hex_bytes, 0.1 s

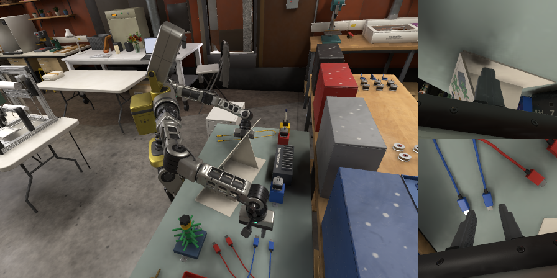R 95 756 466, 2 100 5, -95 0 33, 37. L 110 810 1022, -23 74 -63, 94 0 -34, 0. Base. Camera 1719, -6 57 82, 99 10 0

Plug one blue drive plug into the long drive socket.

800800800800800800A9D8067A57F9800800800FFF800800800
